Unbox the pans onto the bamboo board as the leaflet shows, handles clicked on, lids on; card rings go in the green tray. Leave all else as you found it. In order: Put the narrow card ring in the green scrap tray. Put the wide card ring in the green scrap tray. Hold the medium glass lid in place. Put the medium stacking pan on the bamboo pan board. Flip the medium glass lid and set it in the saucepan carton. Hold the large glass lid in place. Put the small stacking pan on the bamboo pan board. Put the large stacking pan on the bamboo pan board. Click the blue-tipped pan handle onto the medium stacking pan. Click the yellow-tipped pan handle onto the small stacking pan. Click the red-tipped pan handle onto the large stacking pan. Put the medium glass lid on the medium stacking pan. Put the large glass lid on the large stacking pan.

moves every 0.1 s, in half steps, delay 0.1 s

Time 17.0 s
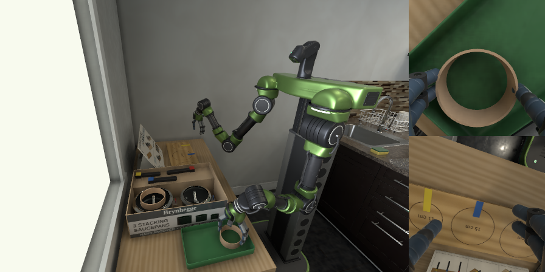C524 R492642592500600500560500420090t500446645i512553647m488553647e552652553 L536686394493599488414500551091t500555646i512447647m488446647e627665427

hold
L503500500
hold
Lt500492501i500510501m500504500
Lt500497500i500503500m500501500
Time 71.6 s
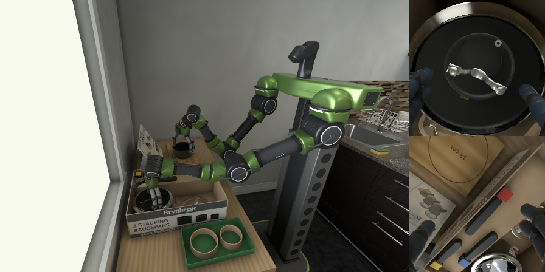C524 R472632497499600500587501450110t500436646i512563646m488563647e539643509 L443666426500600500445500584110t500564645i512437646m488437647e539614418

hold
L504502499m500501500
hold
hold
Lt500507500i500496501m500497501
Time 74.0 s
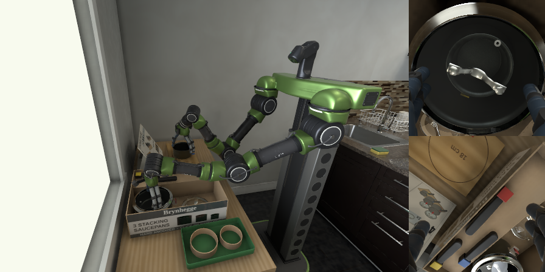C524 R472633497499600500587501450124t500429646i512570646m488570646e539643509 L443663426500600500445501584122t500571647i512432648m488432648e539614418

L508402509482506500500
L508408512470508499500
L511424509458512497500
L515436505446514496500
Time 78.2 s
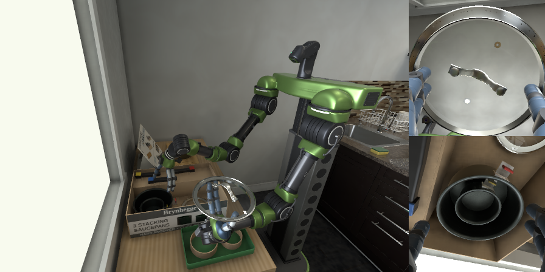C524 R453651438478595478571500430124t500429646i512570646m488570646e540632487 L518604359500400500541500409122t500572647i512433649m488432649e590658411

hold
L503494503
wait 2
R492506491
R478516474
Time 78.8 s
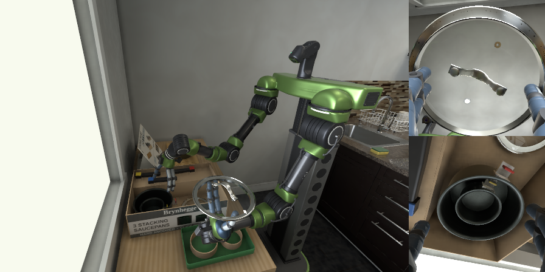C524 R453651438478595478571500430124t500429646i512570646m488570646e540633488 L518604360500400500541500409122t500572647i512433649m488432649e590658411

R460532453
R448546439
R453556445
R466558461
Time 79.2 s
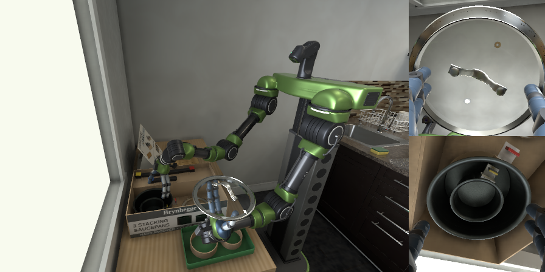C524 R446657431479595479571500430124t500429646i512570646m488570646e536625483 L518604360500400500541500409122t500572647i512433649m488432649e590658411

R483556480
R493554495
R498550504
R498548507
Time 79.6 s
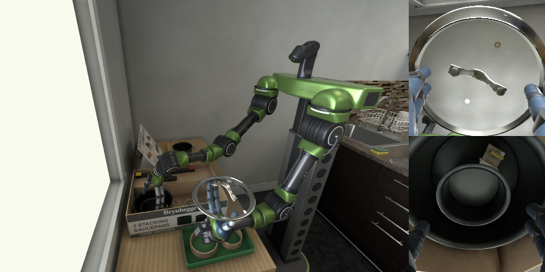C524 R441667425479595479571500430124t500429646i512570646m488570646e533619480 L518604360500400500541500409122t500572647i512433649m488432649e590658411

R498544507
R500540506
R501530504
R503520503
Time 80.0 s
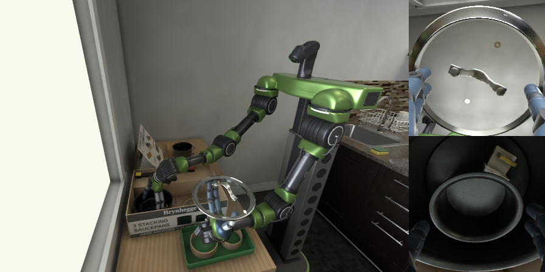C524 R441676425478595478571500430124t500429646i512570646m488570646e532618480 L518604360500400500541500409122t500572647i512433649m488432649e590658411

hold
R503502503
hold
Rt500499499
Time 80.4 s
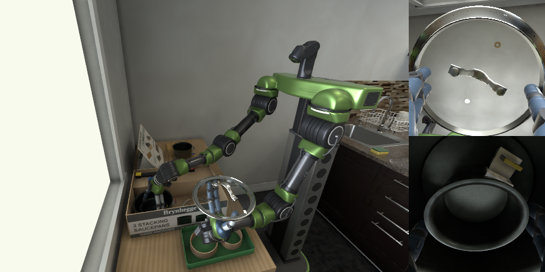C524 R440679425478595478571500430123t500429645i512570646m488570646e532618480 L518604360500400500541500409122t500572647i512433649m488432649e590658411

hold
Rt500503499i500495500m500495500
Rt500512500i500488500m500488500
Rt500513500i500488500m500488500
Rt500502500i500493500m500497500
Rt500509503i500495502m500494502
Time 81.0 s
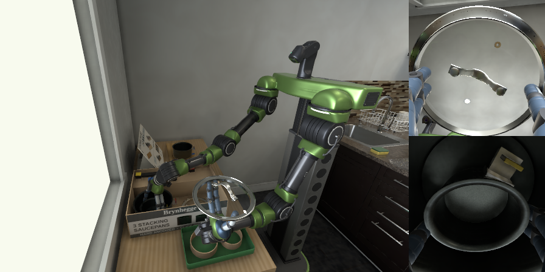C524 R440679425478595478571500430110t500435644i512562646m488563646e532618480 L518604360500400500541500409122t500572647i512433649m488432649e590658411

Rt500519504i500489503m500486503
Rt500528503i500483503m500481503
Rt500526502i500482502m500480502
Rm500480503
R503490503t500524502i500481502m500479503
R503482503
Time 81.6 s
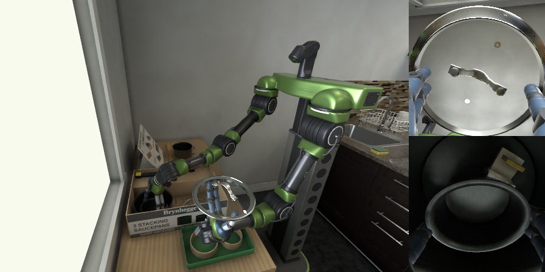C524 R440679425478595479571501430108t500437645i512562647m488563646e532618480 L518604360500400500541500409122t500572647i512433649m488432649e590658411

R503462503
R504438505
R504406505
R504386505
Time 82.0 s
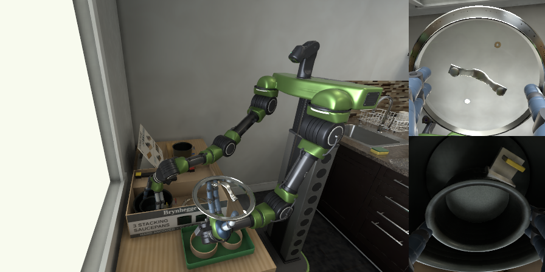C524 R440674425478595478571500430108t500437645i512562647m488563646e533619480 L518604359500400500541500409122t500572647i512433649m488432649e590658411

R503376510
R505380525
R508400549
R510422573
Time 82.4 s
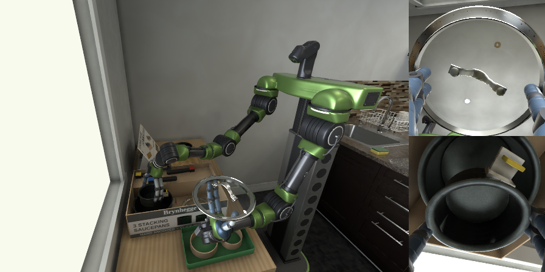C524 R441653427478595478571500430108t500437645i512562647m488563646e532618481 L518604359500400500541500409122t500572647i512433649m488432649e590658411

R512454603
R513474626500498500500
R515490640
R515496643
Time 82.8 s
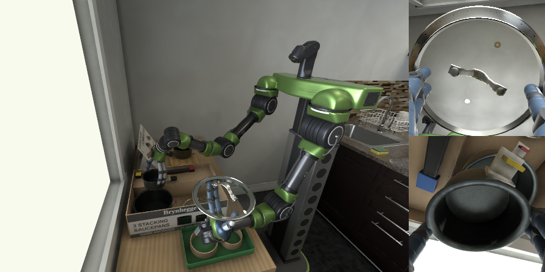C524 R442643443478595478571500430108t500437645i512562647m488563647e532626488 L518604360500400500541500409122t500572647i512433649m488432649e590658411

R513500644
R512502646500498500500
R512504646
R510504644
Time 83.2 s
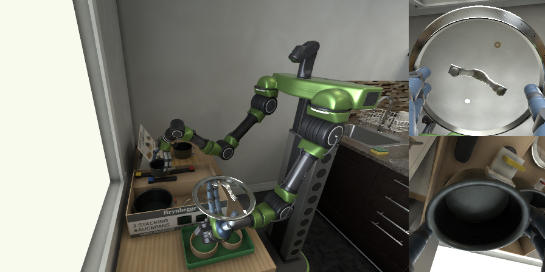C524 R445643472478595477572500431108t500437645i512562647m488563647e536639506 L518604360500400500541500409122t500572647i512433649m488432649e590658411

R510504644
R509504643502498499500
R509506643
R509508643
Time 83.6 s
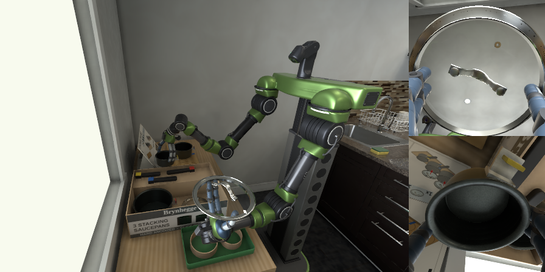C524 R446644495478595477573500431108t500437645i512562647m488563647e537643515 L518604360500400500541500409122t500572647i512433649m488432649e590658411

R508508644
R506510642500500500500
R506510642500498500500
R508510641
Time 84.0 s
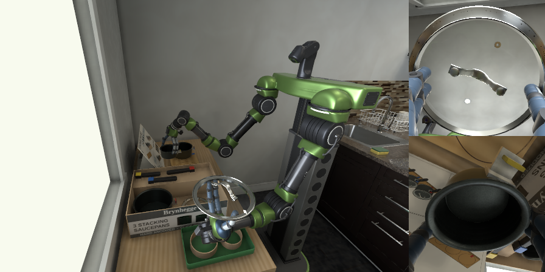C524 R446646521479595477573500432108t500437645i512562647m488563647e539646528 L518604360500400500541500409122t500572647i512433649m488432649e590658411

R508510641
R507510639
R505510641
R505510641501498502500
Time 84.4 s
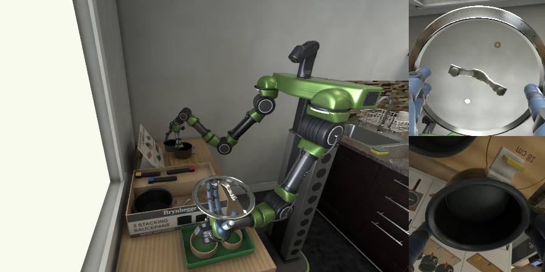C524 R447649547479595477574500433108t500437645i512562647m488563647e541647539 L518604360500400500541500409122t500572647i512433649m488432649e590658411

R505510641
R507512639
R508512641
R508510641
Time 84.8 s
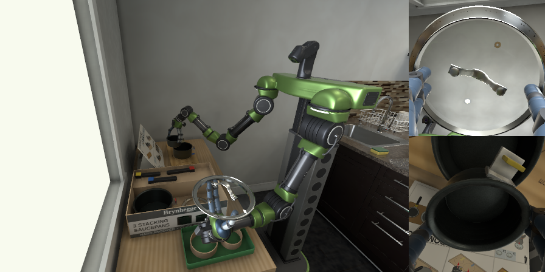C524 R447652573479595477575500434108t500437645i512562647m488563647e541645551 L517604360500400500541500409122t500572647i512433649m488432649e590658411

R508510641500498500500
R507508637
R506516627
R507526610
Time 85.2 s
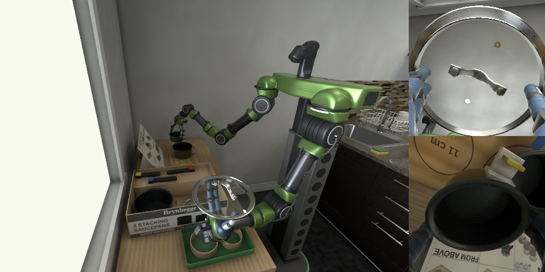C524 R448655599480595476575499434108t500437645i512562647m488563647e540640563 L517604360500400500541500409122t500572647i512433649m488432649e590658411

R506546584
R506560559
R505572530
R503570510
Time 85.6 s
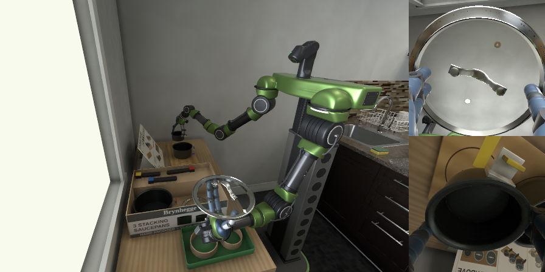C524 R448663617480595476576499434108t500437645i512562647m488563647e540636571 L517604360500400500541500409122t500572647i512433649m488432649e590658411

R504556499
R503538497
R503518497
hold
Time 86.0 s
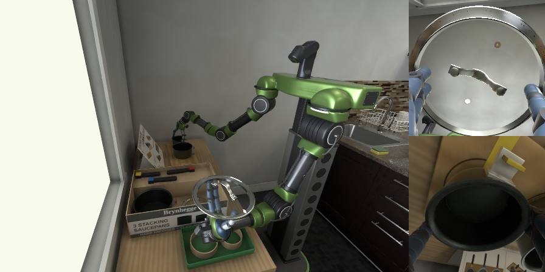C524 R448674618480595476575500434108t500437645i512562647m488563647e542638570 L517604360500400500541500409122t500572647i512433649m488432649e590658411

hold
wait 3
R503494497
R503494495
hold
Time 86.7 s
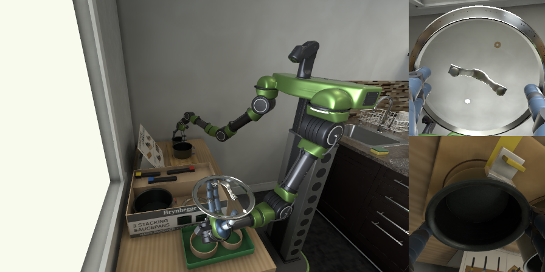C524 R448676618480595477575500434108t500437645i512562647m488563647e542639570 L517604360500400500541500409122t500572647i512433649m488432649e590658411

hold
hold
hold
R503498500
R503504500
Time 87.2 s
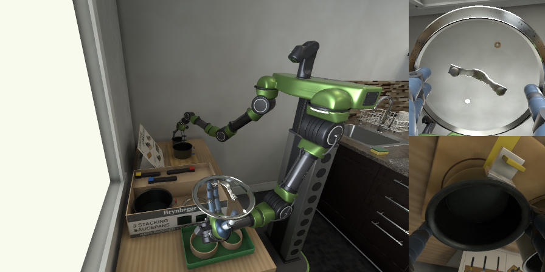C524 R448676618480595476575500434108t500437645i512562647m488563647e542639570 L517604360500400500541500409122t500572647i512433649m488432649e590658411

R503508500
R504508499
R504508499
R504508499
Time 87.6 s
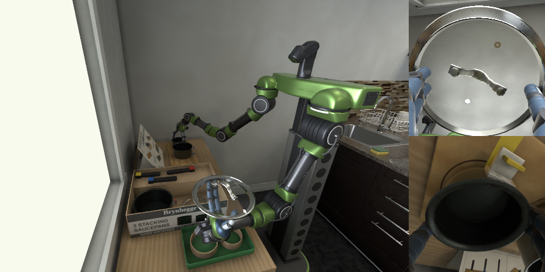C524 R448678618480595476575500434108t500437645i512562647m488563647e543639570 L517604360500400500541500409122t500572647i512433649m488432649e590658411

R502508499
R502508499t500523502m500478503
R503496500
R503494500
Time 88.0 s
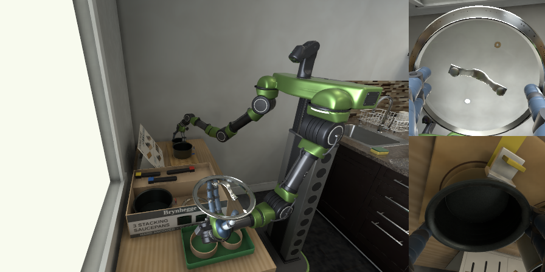C524 R448679618479595477575500434108t500437645i512562647m488563647e543640570 L518604360500400500541500409122t500572647i512433649m488432649e590658411

hold
hold
hold
hold
Rt500522502i500483502m500480502
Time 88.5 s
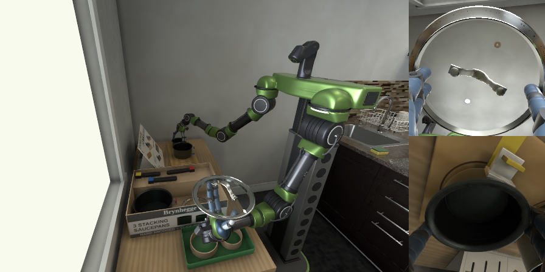C524 R448679618479595477575500434108t500437645i512561647m488563647e543640570 L517604360500400500541500409122t500572647i512433649m488432649e590658411

R503498497500498500500t500510502i500492502m500490502
Rt500499500i500500501m500500501
Rt500499500i500501500m500502500
Rt500498500i500502500m500502500
Rt500497500i500503500m500503500
Rt500494500i500507500m500507500
Rm500504500
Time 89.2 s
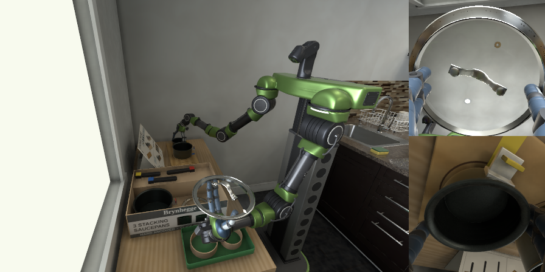C524 R448679618480595476576500435118t500432645i512566647m488568647e543640570 L517604360500400500541500409122t500572647i512433649m488432649e590658411

Rt500497501i500503500
hold
hold
R502486499
R502470499
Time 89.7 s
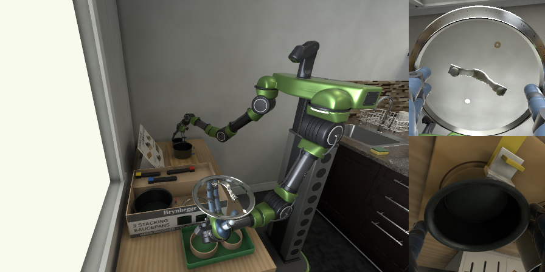C524 R449679618480595476576500435126t500428646i512571646m488571647e543639570 L518604360500400500541500409122t500572647i512433649m488432649e590658411

R502446499
R503424500
R503418500
R503430500
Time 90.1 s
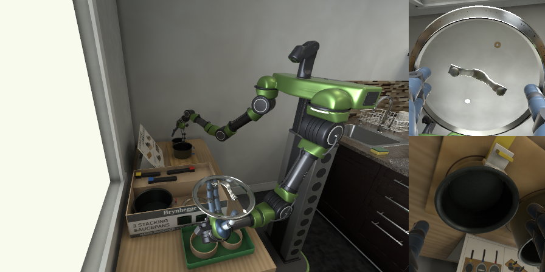C524 R448669618480595477576500435126t500428646i512571647m488571647e542638570 L517604360500400500541500409122t500572647i512433649m488432649e590658411

R503454497
R503476497
hold
hold
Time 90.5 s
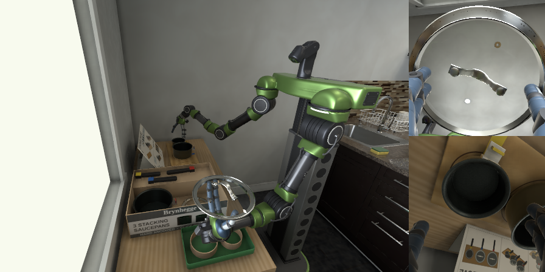C524 R448661618480595477576500435126t500428646i512571647m488571647e540636572 L518604360500400500541500409122t500572647i512433649m488432649e590658411

hold
R504494483t500504500i500495500m500495500
R507490462501498502500t500511500i500488500m500488500
R511482427504496502500t500511500i500488500m500489500
R516476399505496503500t500510500i500489500m500489500
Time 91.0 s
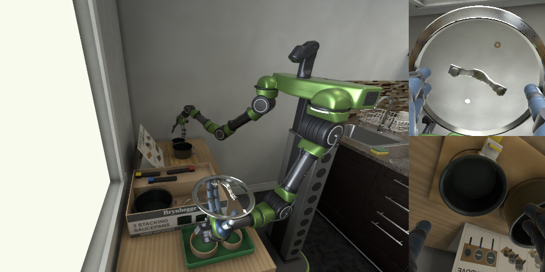C524 R449661615480595477576500435115t500433646i512565647m488565647e540637570 L517604360500400500541500409122t500572647i512433649m488432649e590658411

R518470377505494503500t500510500i500488500m500489500
R520470367505492503500t500510500i500488500m500489500
R520468364505492503500t500510500i500488500m500489500
R519468362505492503500t500510500i500488500m500489500
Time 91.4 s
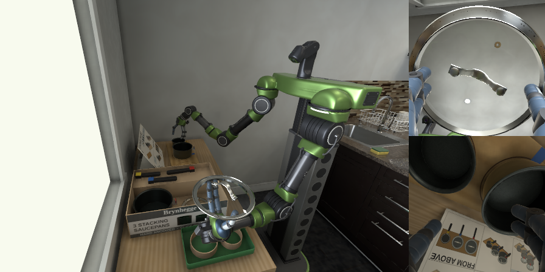C524 R451656595478595480578505438087t500446646i512550647m488550647e544645559 L518604360500400500541500409122t500572647i512433649m488432649e590658411

R519468362507492502500t500510500i500488500m500488500
R519468362508490503500t500510500i500488500m500488500
R519468362508490503500t500511500i500495500m500490500
R519468362507490505500t500510500i500495500m500495500
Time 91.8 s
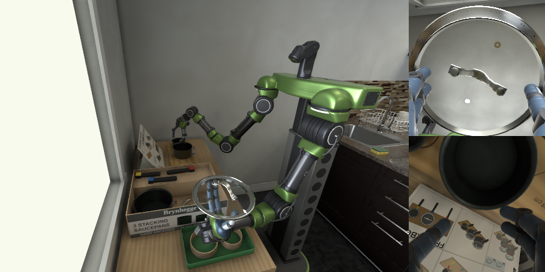C524 R455650569477596483581510442060t500459646i512536647m488537647e548651547 L518604360500400500541500409122t500572647i512433649m488432649e590658411

R519470362507490505500t500505500i500496500m500496500
R519472362510488505500t500503499
R519474362510488505500t500507498i500493499m500493499
R518476361510486505500t500502500i500499500m500499500
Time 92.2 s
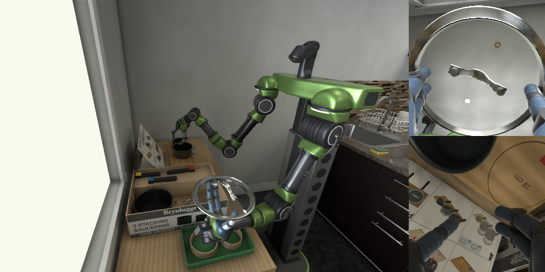C524 R458645544474596487584516448046t500467646i512531647m488531647e550653536 L518604360500400500541500409122t500572647i512433649m488432649e590658411

R518478361511486506500i500501500m500501500
R518482361511486506500
R518488361511486506500t500499500
R518492361511486506500
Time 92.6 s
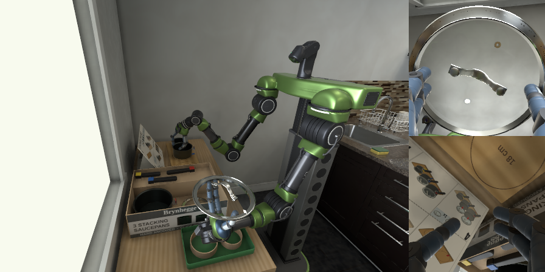C524 R461641518472596492588523457043t500469646i512529647m488529647e552654525 L518604360500400500541500409122t500572647i512433649m488432649e590658411

R519498362511486506500
R519502362511488506500
R519508362511488506500
R519512362511488506500
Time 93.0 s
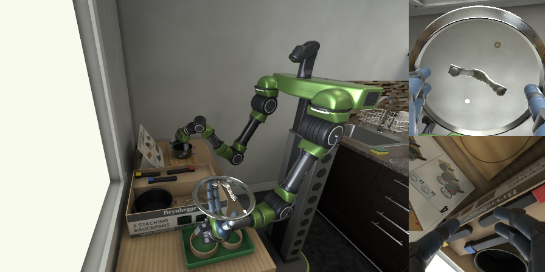C524 R464641490468595497590530468044t500469646i512530647m488530647e555653511 L518604360500400500541500409122t500572647i512433649m488432649e590658411

R519518362510488505500
R519520362510488505500
R520522364508488506500
R519524365508490506500
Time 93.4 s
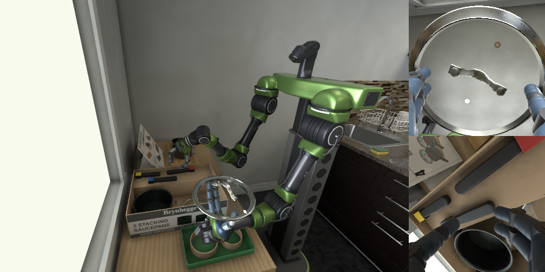C524 R467644467465594501591534475044t500469646i512530647m488530647e557652503 L518604360500400500541500409122t500572647i512433649m488432649e590658411

R520526367507490505500
R520526367507490505500
R520526372505492503500
R519526384505492503500
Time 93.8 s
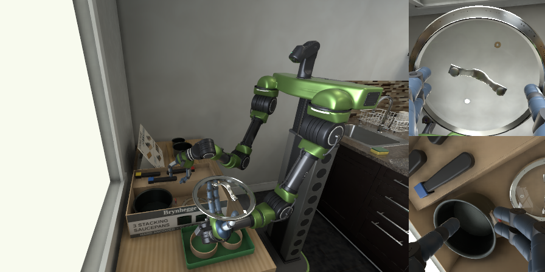C524 R470649442462592504591538483044t500469646i512530647m488530647e558648492 L518604360500400500541500409122t500572647i512433649m488432649e590658411

R514520409503494503500
R512512437503496503500
R507504468
hold
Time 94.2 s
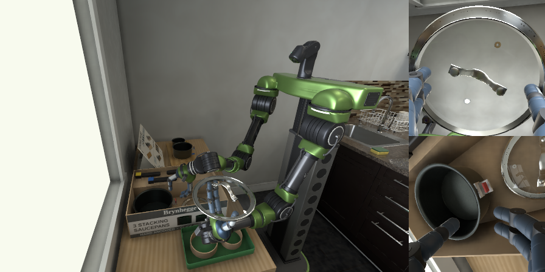C524 R473653423460591506591540488044t500469646i512530647m488530647e559642483 L518604359500400500541500409122t500572647i512433649m488432649e590658411

hold
hold
hold
hold
hold
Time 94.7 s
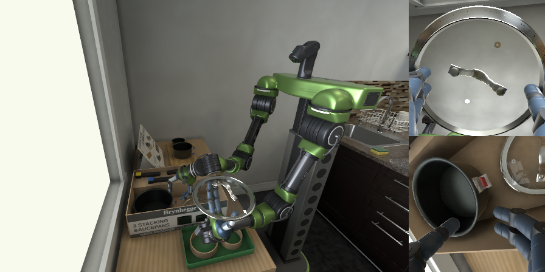C524 R473653422460591506591541488044t500469646i512530647m488530647e559642482 L518604360500400500541500409122t500572647i512433649m488432649e590658411

R501498504
R501500507
hold
hold
hold
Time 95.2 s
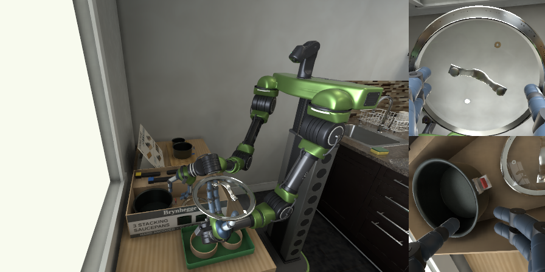C524 R473654422460591506591541488044t500469646i512530647m488530647e559642482 L518604360500400500541500409122t500572647i512433649m488432649e590658411

R497514503
R491534505500498500500
R488560508
R488576508
R490584506
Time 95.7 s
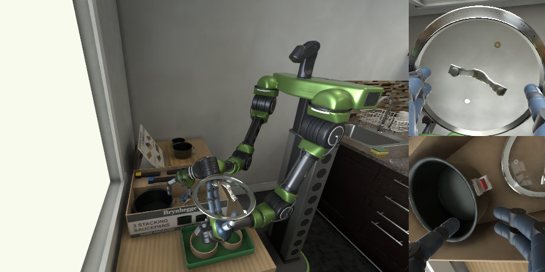C524 R472659423460591506591541489044t500469646i512530647m488530647e559643483 L518604360500400500541500409122t500572647i512433649m488432649e590658411

R494582505
R495576504
R493568504
R488556505
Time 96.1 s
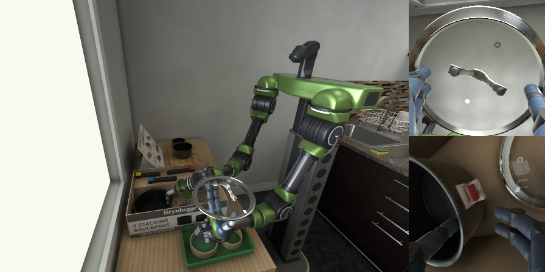C524 R470675423460591506591541489044t500469646i512530647m488530647e560645486 L518604360500400500541500409122t500572647i512433649m488432649e590658411

R485544505
R488532505
R493520504
R497510503
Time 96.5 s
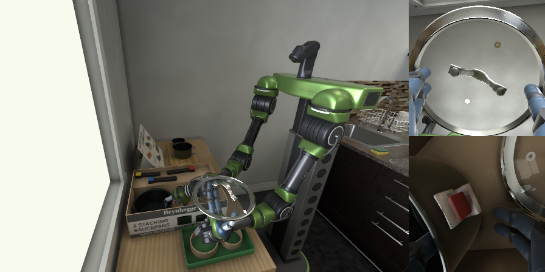C524 R467684423460591506591541489044t500469646i512530647m488530647e559645486 L518604360500400500541500409122t500572647i512433649m488432649e590658411

hold
hold
hold
Rt500505500i500495500m500495500
hold
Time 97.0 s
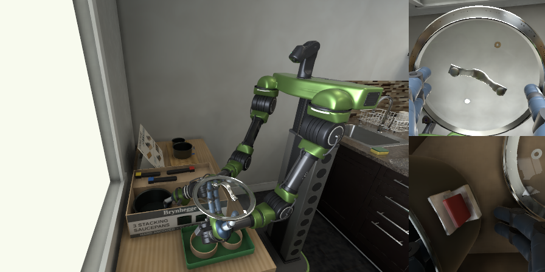C524 R466685423460591505591541489043t500469646i512530647m488530647e559645486 L518604360500400500541500409122t500572647i512433649m488432649e590658411

Rt500505500i500495500m500495500
Rt500505500i500495500m500495500
Rt500505500i500495500m500495500
Rt500505500i500495500m500495500
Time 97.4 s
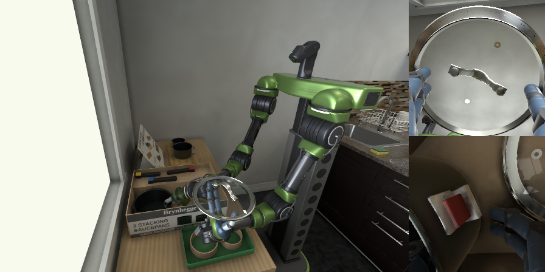C524 R467685423460591505591541489030t500476646i512523647m488523647e559645486 L518604360500400500541500409122t500572647i512433649m488432649e590658411

Rt500505500i500495500m500495500
Rt500505500i500495500m500495500
Rt500505500i500495500m500495500
Rt500500499i500495500m500495500
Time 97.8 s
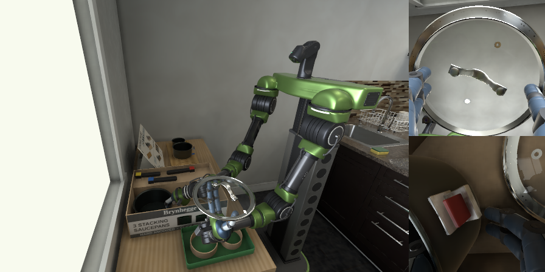C524 R466685423460591505591541489018t500482646i512517647m488517647e559645486 L518604360500400500541500409122t500572647i512433649m488432649e590658411

Rt500499500i500495500m500495500
Ri500495500m500495500
Ri500495500m500495500
Ri500495500m500494500
